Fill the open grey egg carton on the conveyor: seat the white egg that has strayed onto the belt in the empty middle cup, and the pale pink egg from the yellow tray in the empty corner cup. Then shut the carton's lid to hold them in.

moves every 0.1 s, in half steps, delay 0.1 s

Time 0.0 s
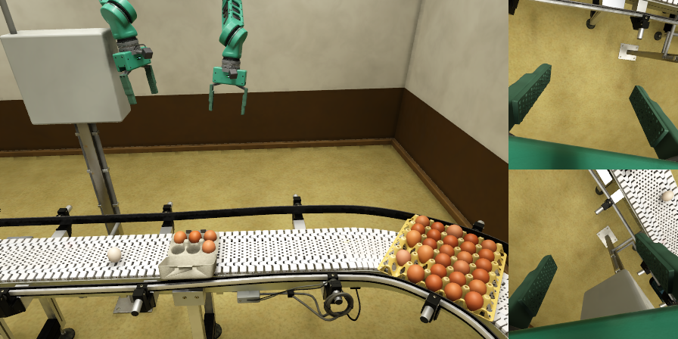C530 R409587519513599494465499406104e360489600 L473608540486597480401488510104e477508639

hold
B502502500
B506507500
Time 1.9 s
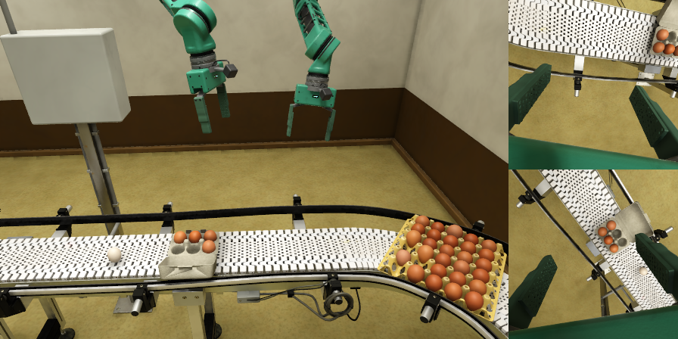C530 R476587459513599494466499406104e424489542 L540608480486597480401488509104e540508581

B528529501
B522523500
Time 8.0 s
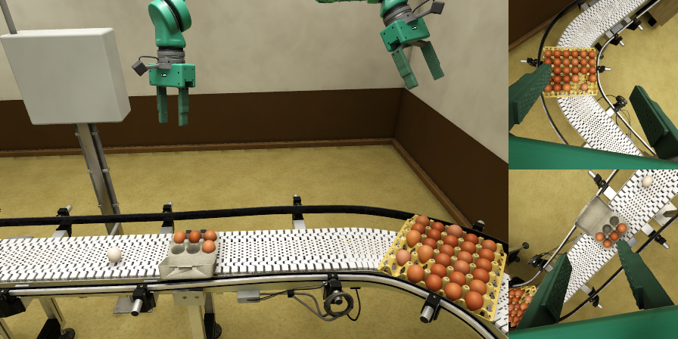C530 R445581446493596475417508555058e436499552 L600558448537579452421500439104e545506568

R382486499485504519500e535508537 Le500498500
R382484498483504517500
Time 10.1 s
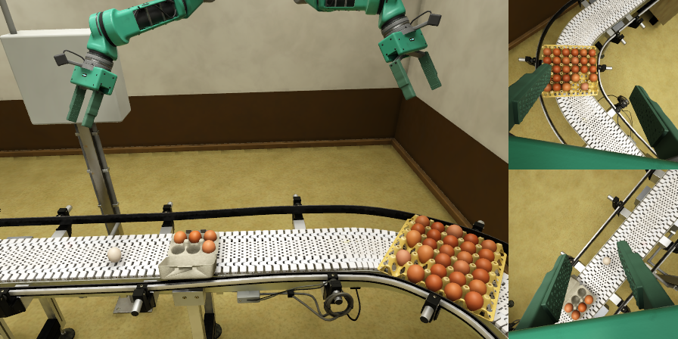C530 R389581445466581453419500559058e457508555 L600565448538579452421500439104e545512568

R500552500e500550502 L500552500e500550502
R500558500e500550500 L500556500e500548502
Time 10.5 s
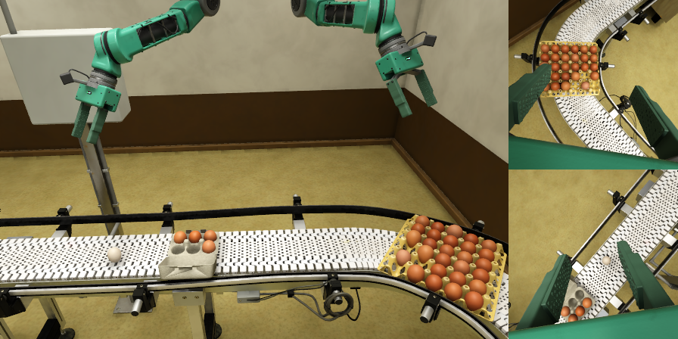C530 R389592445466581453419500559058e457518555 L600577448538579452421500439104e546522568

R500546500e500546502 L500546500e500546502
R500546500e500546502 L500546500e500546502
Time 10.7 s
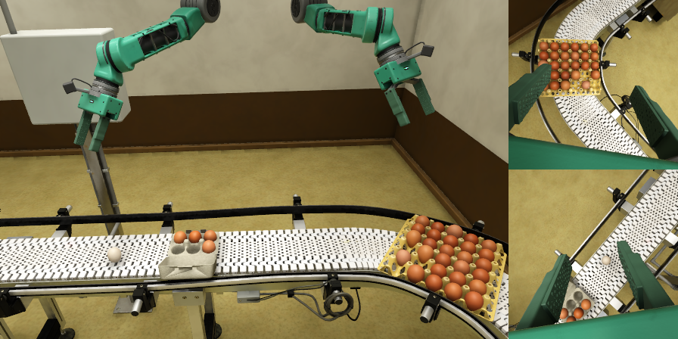C530 R389597445466581453419500559058e457523555 L600582448538579452421500439104e546527568

R500544500e500544502 L500546500e500544502
R500542500e500544502 L500542500e500546502
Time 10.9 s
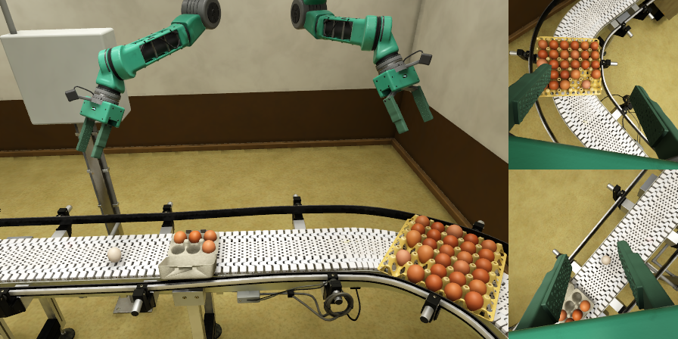C530 R389602445466581453419500559058e457528555 L600587448538579452421500439104e546531568

R500542500e500546502 L502542500e500546502
R500548500e500546502 L500546500e500546502
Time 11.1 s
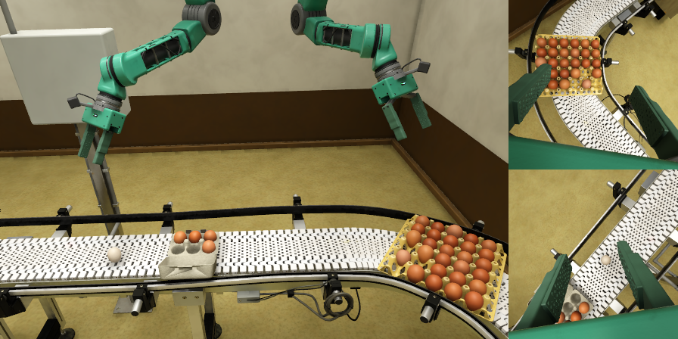C530 R389606445466581453419500559058e457532555 L600591448538579452421500439104e546536568

R500548500e500546500 L500548500e500546502
R500544500e500546502 L500544500e500546502
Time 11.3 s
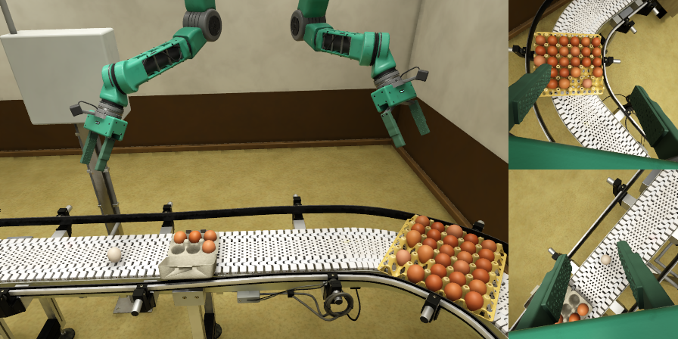C530 R389612445466581453419500559058e457537555 L600596448538579452421500439104e545541568

R500546500e500546502 L500546500e500546502
R500544500e500546502 L500544500e500546502
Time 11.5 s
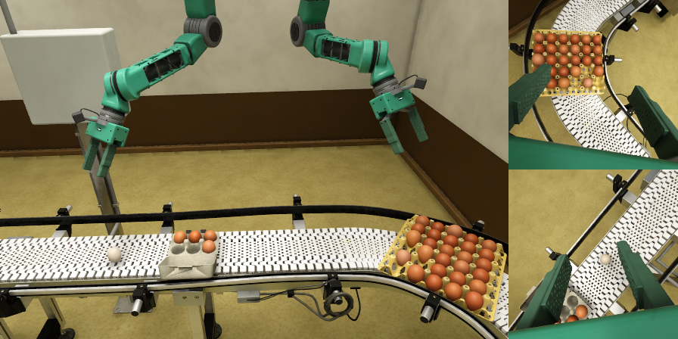C530 R389616445466581453419500559058e457542555 L600601448538579452421500439104e545546568

R500546500e500544502 L500546500e500546502
R500548500e500546502 L500548500e500546502
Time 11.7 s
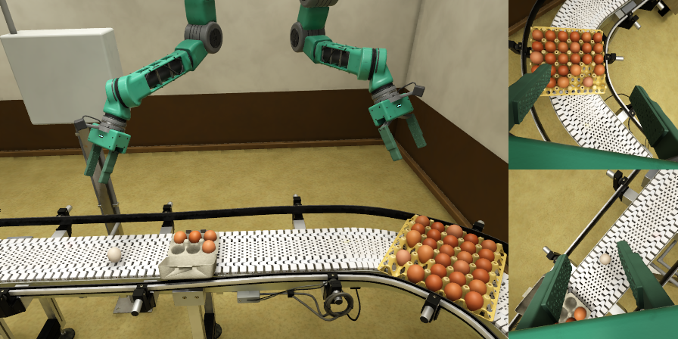C530 R389621445466581453419500559058e457547555 L600606448538579452421500439104e546551568

R500546500e500546502 L500546500e500546502
R500544500e500546502 L500544500e500546502
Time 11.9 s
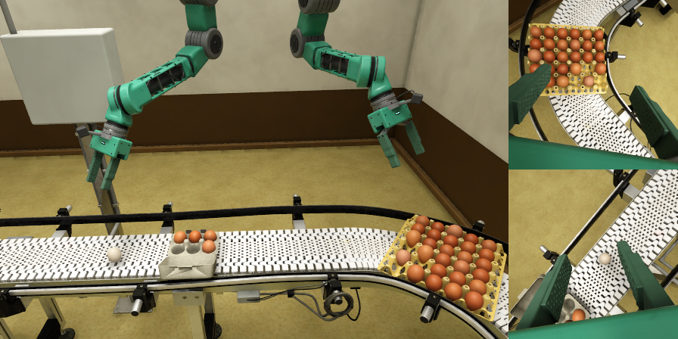C530 R389626445466581453419500559058e457551555 L600611448538579452421500439104e545555568

R500546500e500546502 L500546500e500546502
R500548500e500546502 L500548500e500546502
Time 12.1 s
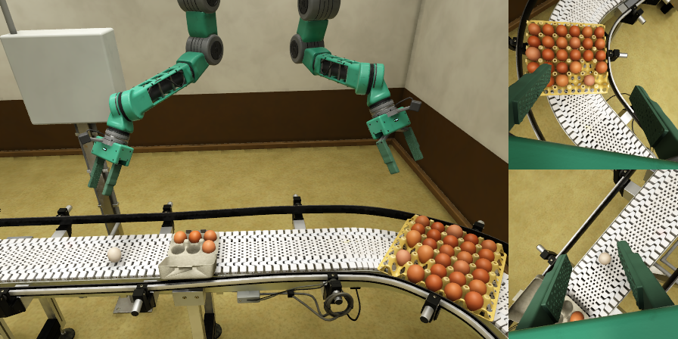C530 R389631445466581453419500559058e457556555 L600615448538579452421500439104e545560568

R500548500e500546500 L500548500e500546500
R500544500e500544502 L500542498e500546502
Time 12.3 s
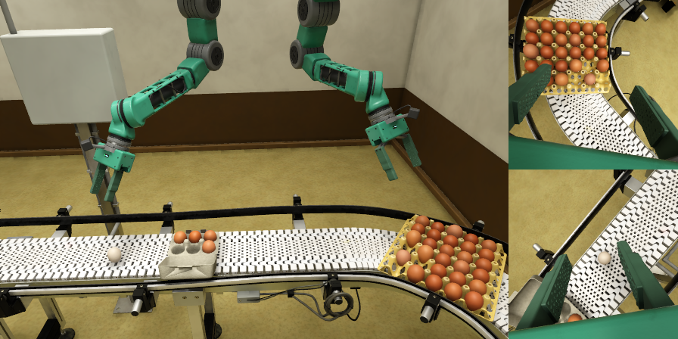C530 R389636445466581453419500559058e457561555 L600620448538579452421500439104e545565568

R500542500e500544502 L500542500e500546502
R500544500e500546502 L500546500e500546502
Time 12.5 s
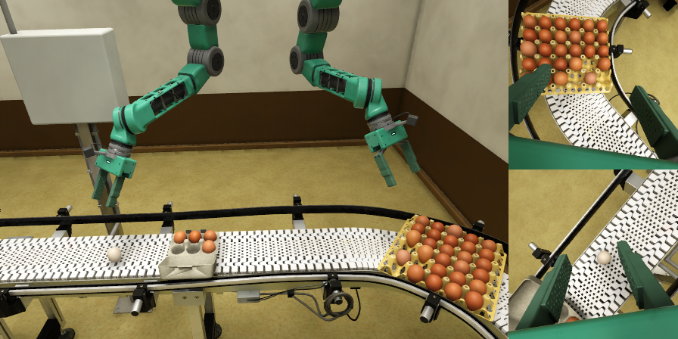C530 R389640445466581453419500559058e457566555 L600625448538579452421500439104e546570568

R500546500e500546502 L500546500e500546502
R500546500e500546502 L502544500e500546500
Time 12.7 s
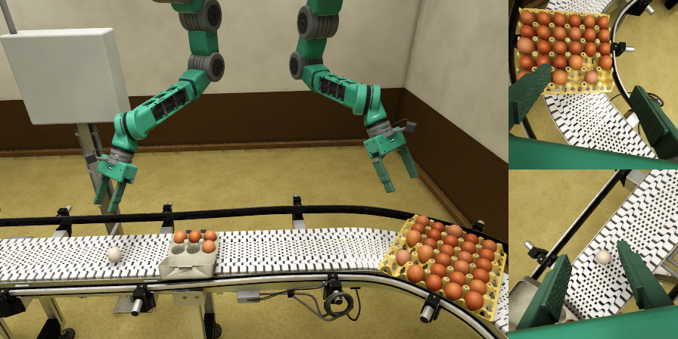C530 R389645445466581453419500559058e457571555 L600630448538579452421500439104e546575568

R500546500e500546502 L502544500e500546502
R500546500e500546500 L500548500e500546502
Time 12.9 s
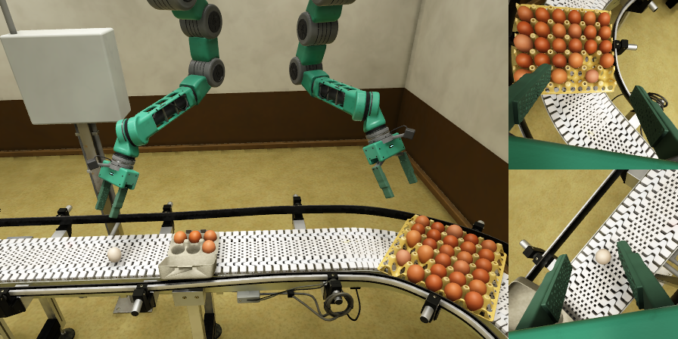C530 R389650445466581453419500559058e457575555 L600634448538579452421500439104e545579568

R500546500e500546500 L498548500e500546502
R500546500e500546502 L500546500e500546502
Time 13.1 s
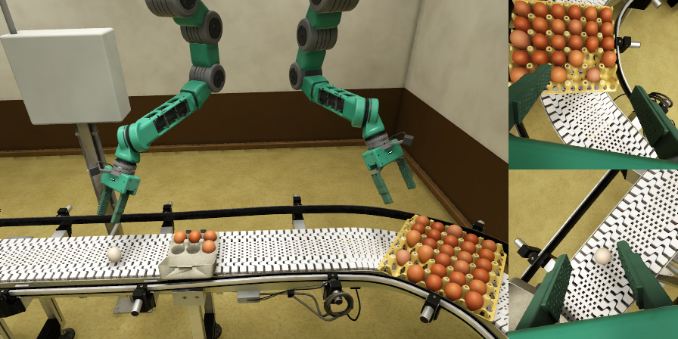C530 R389655445466581453419500559058e457580555 L600639448538579452421500439104e545584568

R500546500e500546502 L500544500e500546502
R500544500e500544502 L500542500e500546502
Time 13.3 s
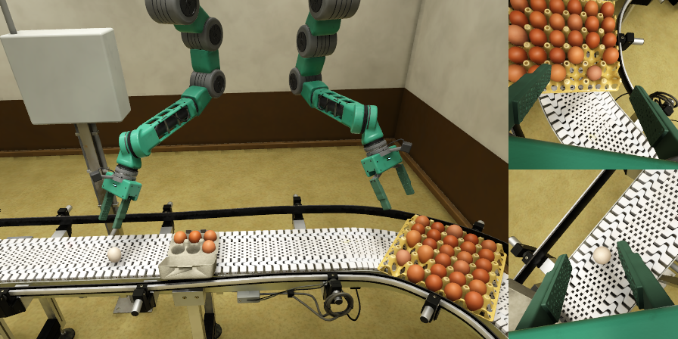C530 R389659445466581453419500559058e457585555 L600644448538579452421500439104e545589568

R500538500e500544502 L500538500e500546502
R500530500e501540504 L500532500e500542502
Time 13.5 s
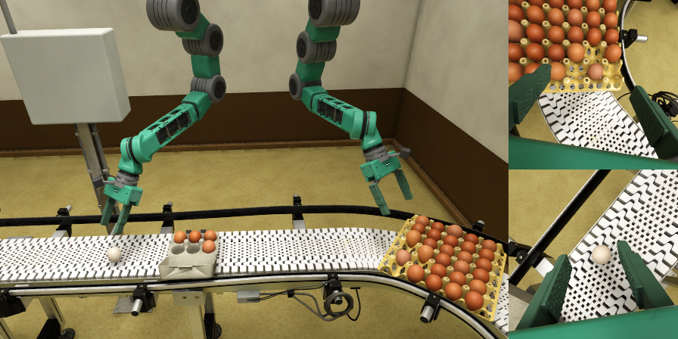C530 R389664445466581453419500559058e457590555 L600649448538579452421500439104e546594568

R500522500e500530502 L500524500e500530502
R500516500e500518502 L500516500e500518502
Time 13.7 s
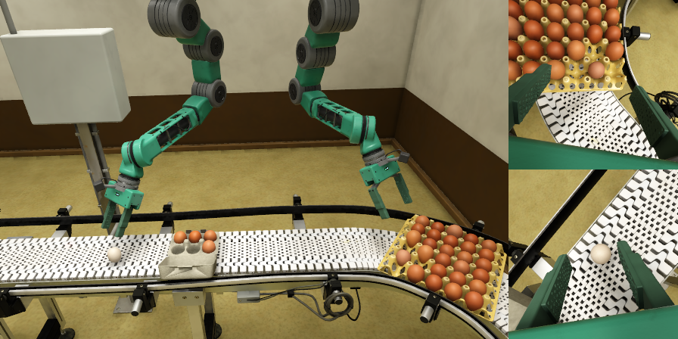C530 R389667445466581453419500559058e457594555 L600652448538579452421500439104e545598568

R500510500 L500508498e500508502
hold
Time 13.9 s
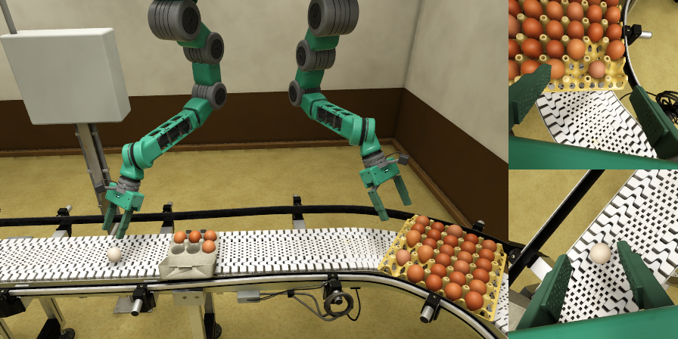C530 R390668445466581453419500559058e457596556 L600653448538579452421500439104e545601569

L500502500
hold
hold
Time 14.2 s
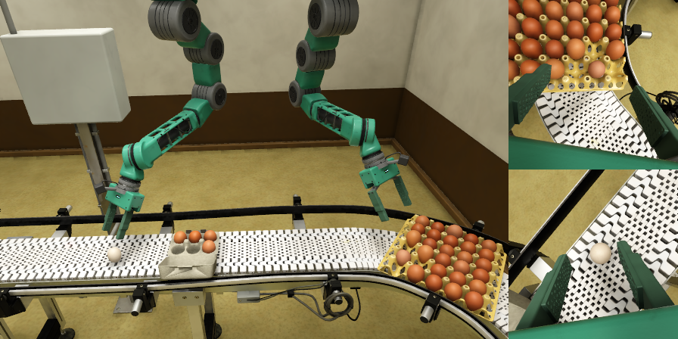C530 R390668445466581453419500559058e457597556 L600653448538579452421500439104e546601568

R495512497
R491526493
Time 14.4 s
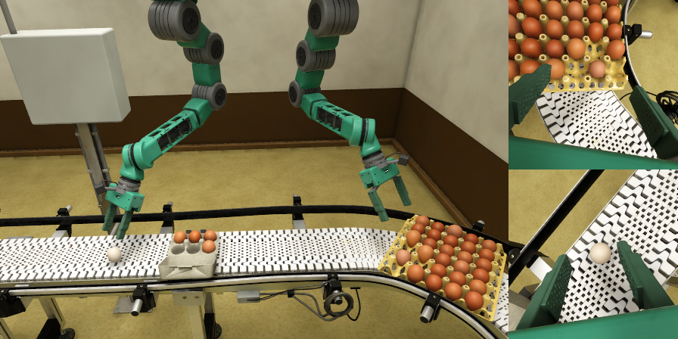C530 R389669445466581453419500559058e457597556 L600653448538579452421500439104e545601568

R488542492498502500500
R486550490
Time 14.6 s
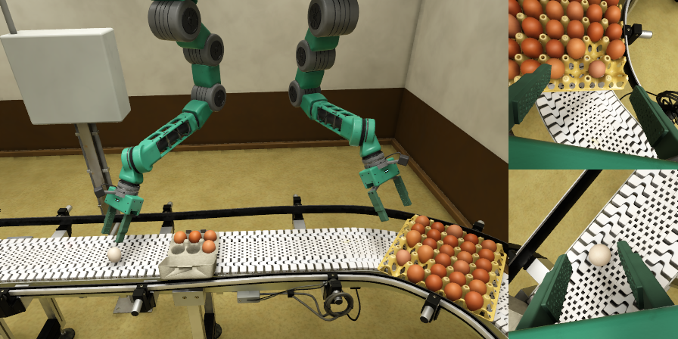C530 R388672444466581453419500559058e456598554 L600653448537579452421500439104e545601568

R488550490
R490542489
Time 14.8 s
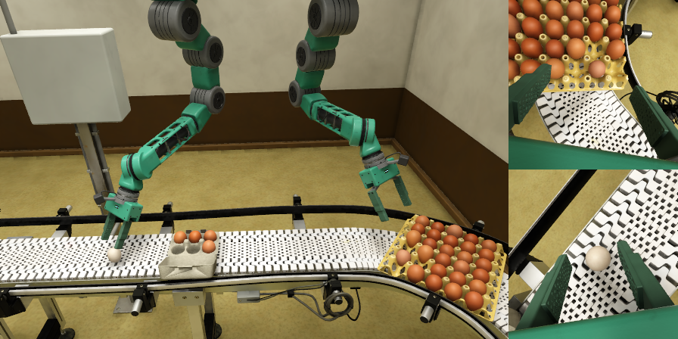C530 R387677443465581453419500559058e455599552 L600653448537579452421500439104e545601568

R494534489
R495528493
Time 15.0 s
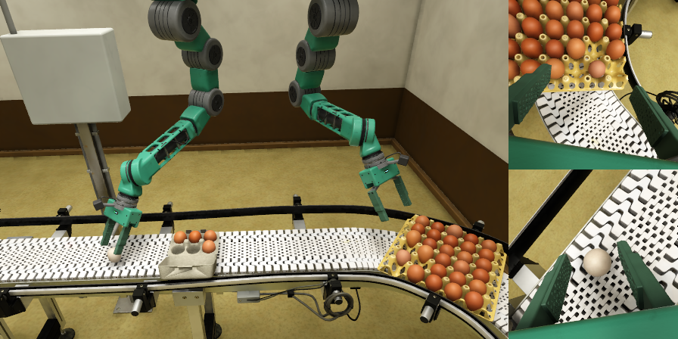C530 R386682442465581453419500559058e454600550 L600653448537579452421500439104e545601568

hold
R500504500
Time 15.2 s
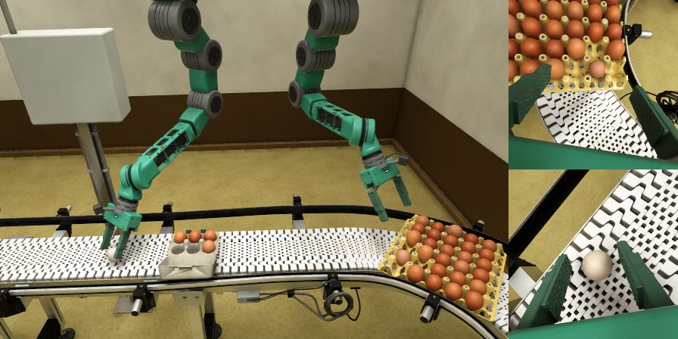C530 R385684442465581453419500559058e453601548 L600653448537579452421500439104e545601568

R500500500
R500500500500500500476
hold
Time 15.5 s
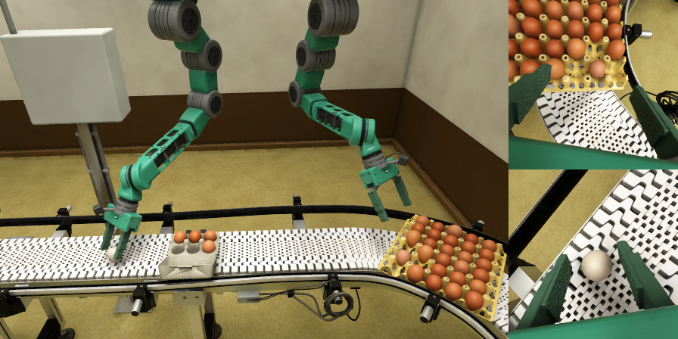C530 R385684442465581453419500559058e453601548 L600653448538579452421500439104e545601568

hold
hold
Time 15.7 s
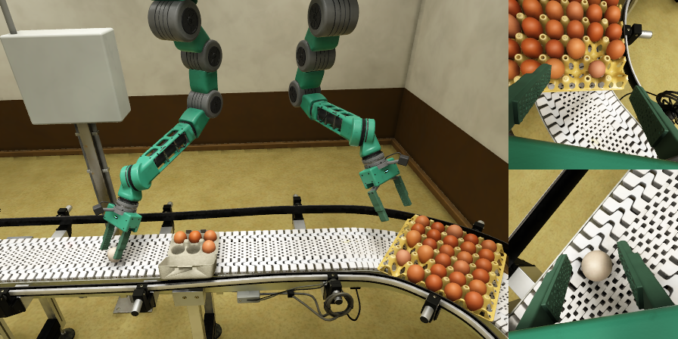C530 R385684442465581453419500559058e453601548 L600653448538579452421500439104e545601568

hold
hold
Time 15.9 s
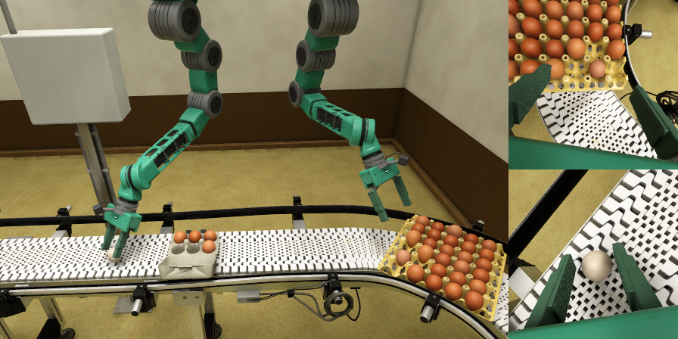C530 R385684442465581453419500559043e453601548 L600653448538579452421500439104e545601568

hold
hold
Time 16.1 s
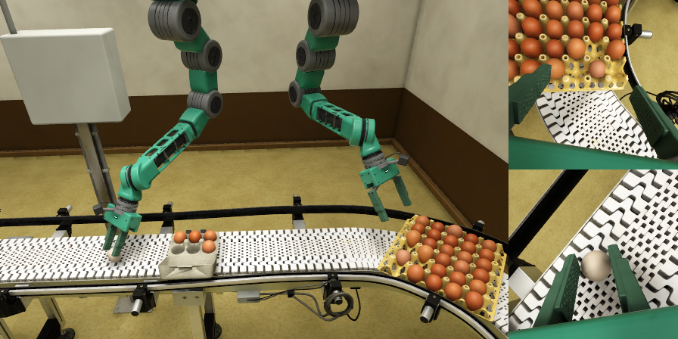C530 R385684442465581453419500559036e453601548 L600653448538579452421500439104e545601568

hold
R500500500500500500497
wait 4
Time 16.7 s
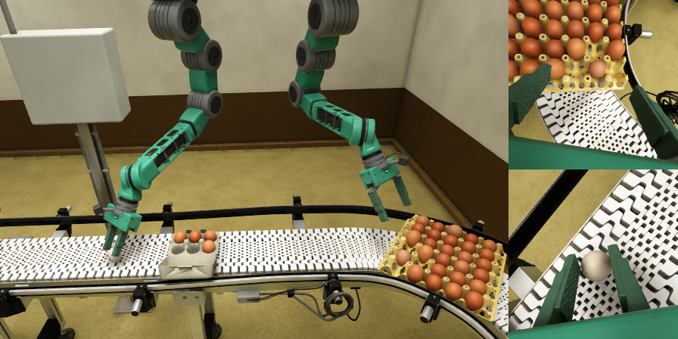C530 R385684442465581453419500559036e453601548 L600653448538579452421500439104e545601568

hold
R502488500
R506470499500498500500
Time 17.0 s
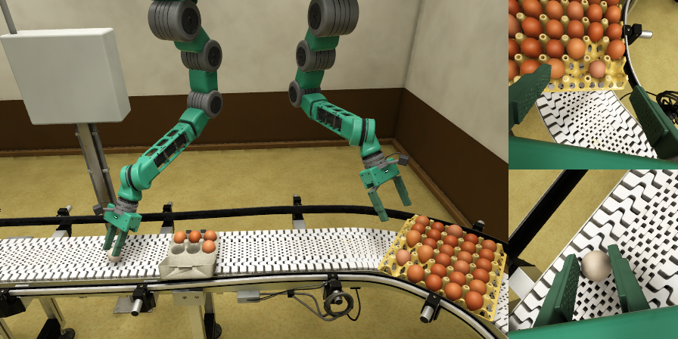C530 R386684442465581453419500559036e453601548 L600653448538579452421500439104e545601568

R512446500
R520428501500496500500
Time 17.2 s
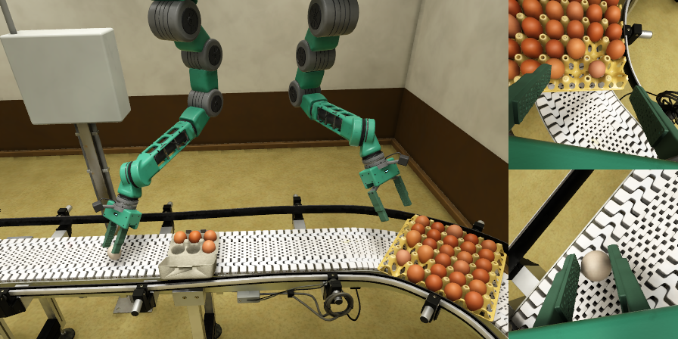C530 R386680442466581452419500559036e454601549 L600653448538579452421500439104e545601568

R547428502500492500500
R576442504500488500500
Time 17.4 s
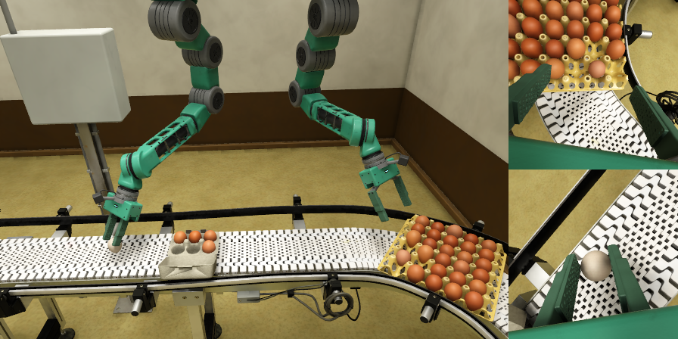C530 R389672442466581452418500557036e455599552 L600653448538579452421500439104e546601568

R601468507502484500500
R613484507500482500500e466486563 Le500498500
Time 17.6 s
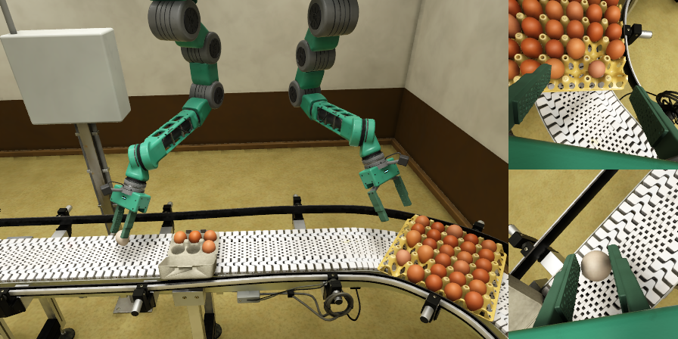C530 R398667442468581450416500553036e455596557 L600653448538579452421500439104e546601568

R617492507500482500500e450494555
R616496505500482498500e436492543
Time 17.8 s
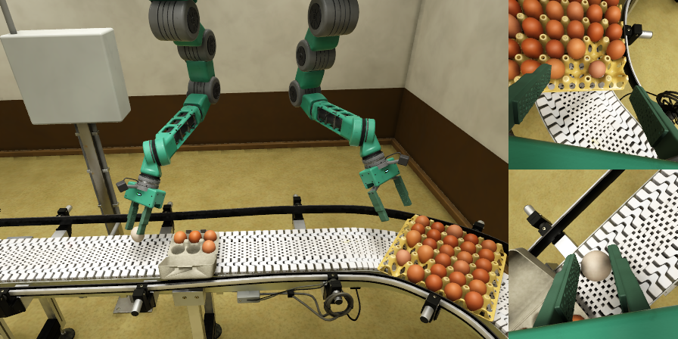C530 R410665443471581449412499548036e451594564 L600653448538579452421500439104e546601568

R613504507500484498500e426496529 Le500500500
R607508506500486498500e420502509
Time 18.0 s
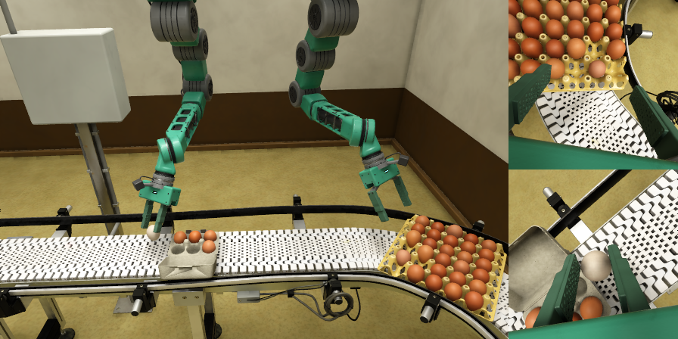C530 R422665444475581447410500543036e445594569 L600653448538579452421500439104e546601568

R598514506500490500500e424510493 Le500498500
R590516503500492500500
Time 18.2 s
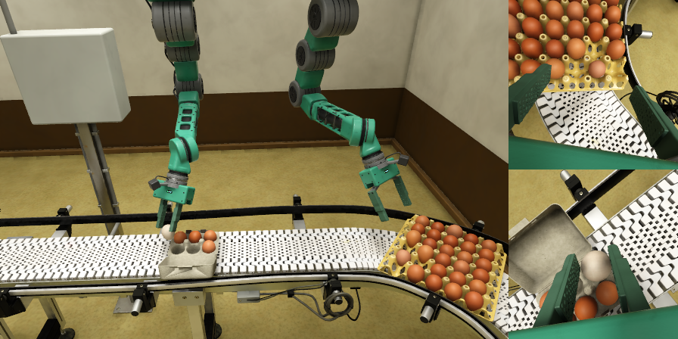C530 R432666445477581446408500539036e437594571 L600653448538579452421500439104e546601568

R569514503
R545512503
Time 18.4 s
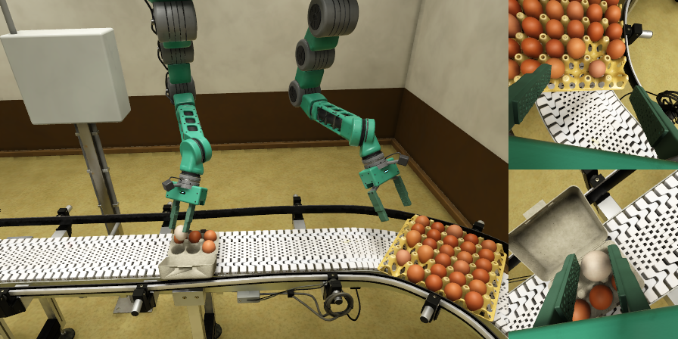C530 R441667445478581445407499536036e429595569 L600653448538579452421500439104e546601568

R523506502500498498500
hold
